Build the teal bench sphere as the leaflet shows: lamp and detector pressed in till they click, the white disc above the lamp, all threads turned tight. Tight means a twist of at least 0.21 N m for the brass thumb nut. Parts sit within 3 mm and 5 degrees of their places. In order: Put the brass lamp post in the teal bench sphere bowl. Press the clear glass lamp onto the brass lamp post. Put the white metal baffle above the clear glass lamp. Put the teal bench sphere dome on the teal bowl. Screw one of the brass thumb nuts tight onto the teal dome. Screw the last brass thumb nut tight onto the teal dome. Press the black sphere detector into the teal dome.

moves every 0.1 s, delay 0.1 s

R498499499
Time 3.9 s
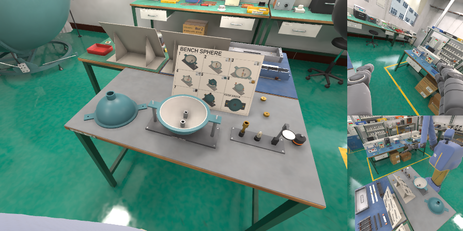C545 R643539327592529528538463415152t500408677i515590678m485590678e590424249 E529546

R498497499
R499493500e503497501
R499489500e503491502
R498485499e503486503
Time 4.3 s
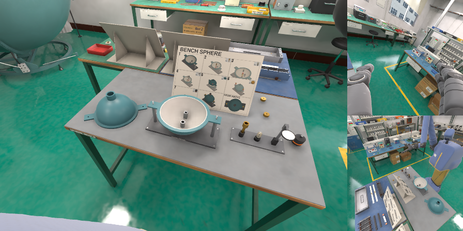C545 R643538327592529528538463415152t500408677i515590678m485590678e590424249 E529546

R498481499e503483502
R498476500e503480499
R498472500e504479496
R498473499e504479497
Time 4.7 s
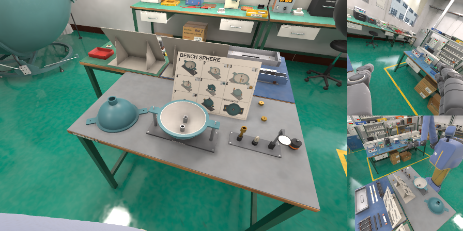C545 R643538327591529528538463415152t500408677i515590678m485590678e590424249 E529545

R498475499e503479499
R498478500e503481501
R498479500e503481502
R498479499e503481502
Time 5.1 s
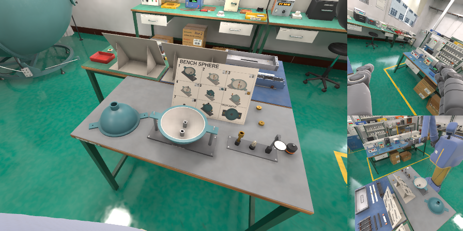C545 R643537327591529528538463415152t500408677i515590678m485590678e590424247 E529546

R498477499e503480501
R498477499e503480502
R498478499e503480502
R498477500e503480501
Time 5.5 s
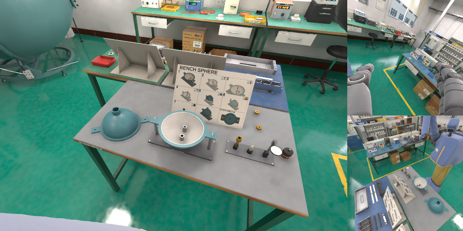C545 R643537327591529528538463415152t500408677i515590678m485590678e590424248 E529546

R498477500e503480502
R498478500e503480502
R498477499e503480501
R498477499e503481500
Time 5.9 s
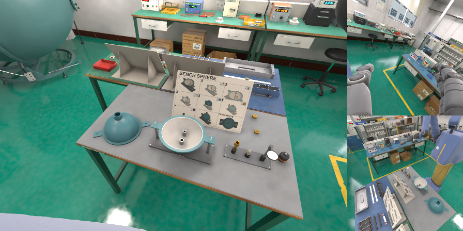C545 R642537327591529528538463415152t500408677i515590678m485590678e590424248 E529545

R498477499e503481500
R498478500e503481501
R498479500e503482502
R498480500e503482503
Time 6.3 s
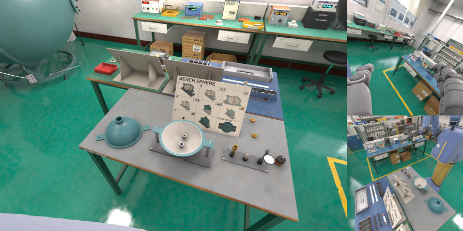C545 R642537327591529528538463415152t500408677i515590678m485590678e590424247 E529545

R498479499e503481502
R498478499e503481502
R498477499e504481501
R498480499e503482503
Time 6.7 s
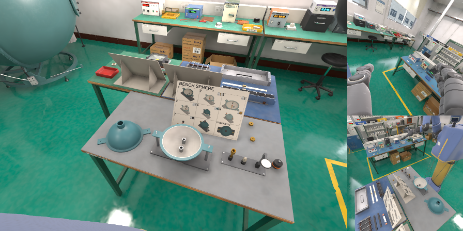C545 R642537327592529528538463415152t500408677i515590678m485590678e589424248 E529545

R498483499e503483507
R498488500e503487507
R498493500e503494504
hold
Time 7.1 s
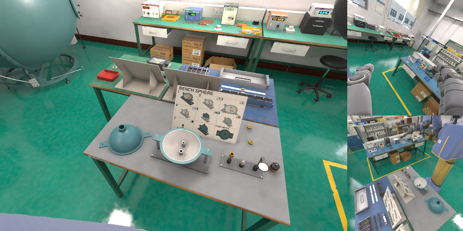C545 R643539327591529528538463415152t500408677i515590678m485590678e589424249 E529545

hold
hold
hold
hold
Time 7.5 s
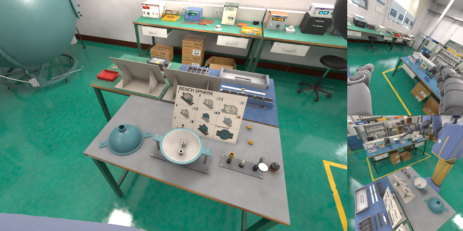C545 R643539327591529528538463415152t500408677i515590678m485590678e589424249 E529546

B500500503
B500500513
B500500527
B500500541
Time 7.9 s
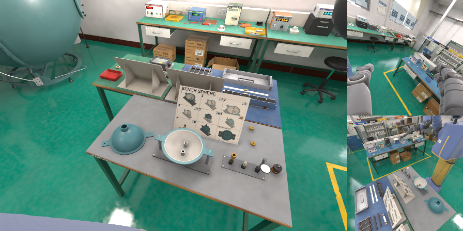C545 R642539327591529528538463415152t500408677i515590678m485590678e590424249 E529546

B500500553
B500500562
B500500569
B500500574
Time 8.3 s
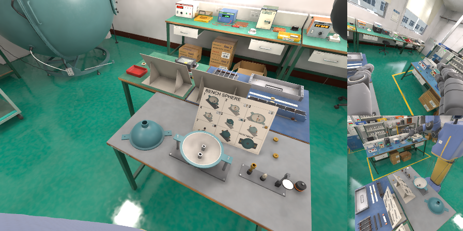C545 R642539327591529528538462415152t500408677i515590678m485590678e590424247 E529546

B500500574
B500500571
B500500566
B500500556
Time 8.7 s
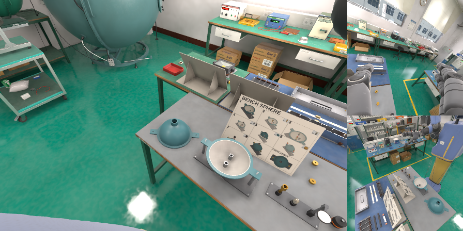C545 R642539327592529528538462415152t500408677i515590678m485590678e590424247 E529546

B500500546
B500500532
B500500517
hold
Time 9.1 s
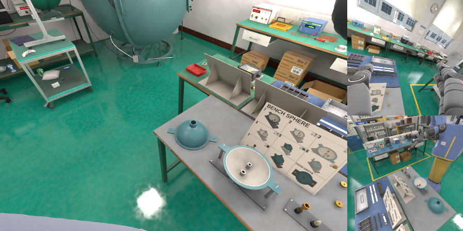C545 R643539327592529528538462415152t500408677i515590678m485590678e590423248 E529546

hold
hold
hold
hold
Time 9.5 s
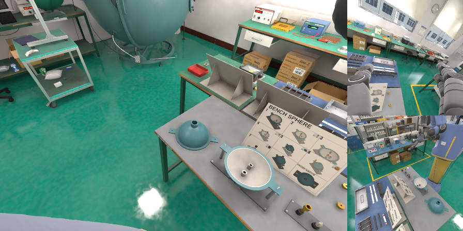C545 R643539327592529528538463415152t500408677i515590678m485590678e589424249 E529546

E498500
E482504
E453511
E419518
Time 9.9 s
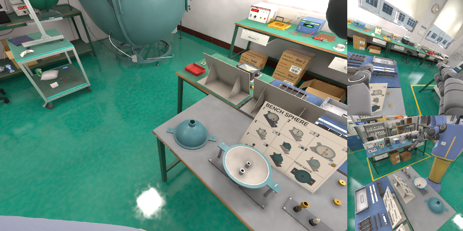C546 R639538333590529532541462417152t500408677i515590678m485590678e588423253 E527546

E392524
E380527
E385526
E408521
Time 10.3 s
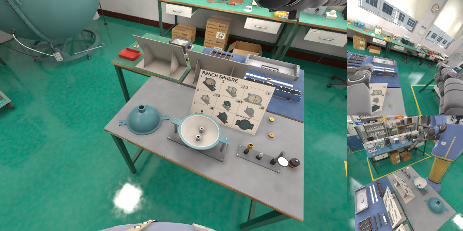C552 R580536383568529567573463443152t500408677i515590678m485590678e569421289 E502552

E443513
hold
hold
hold
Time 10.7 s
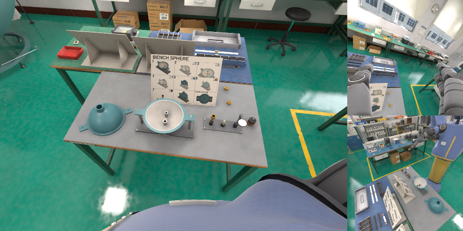C555 R539535399549529582585463463152t500408677i515590678m485590678e552420306 E487555

hold
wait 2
R501512501497500502500e499501503
R504526504494500504500t500504500i500496500m500496500e506506512
R505537505491500505500t500512500i500488500m500488500e520514527
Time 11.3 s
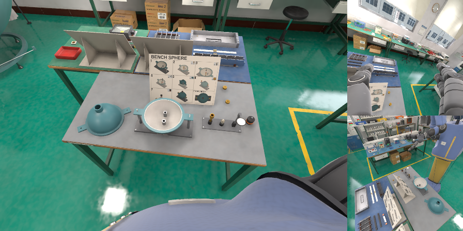C555 R538537400548531582586463464152t500408677i515590678m485590678e551420306 E487555

R506545504489500506500e531520537
R506549503489499507500t500510499i500490499m500490499e534522539
R506549501489499507500t500508499i500490499m500490499e535524537
R505548498488500507500t500507500i500489500m500489500e536527536
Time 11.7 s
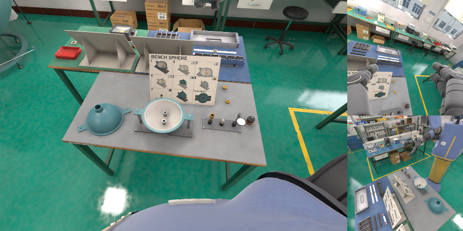C555 R541557402545546577589465469134t500421677i515577678m485577678e560427319 E487555

R504548497488500507500t500506500i500488500m500488500e538530536
R504549497489499507500t500506500i500487500m500487500e540533535
R505549497489499507500t500507500i500488500m500488500e541536533
R505550497488500507500t500508500i500488500m500488500e543538532
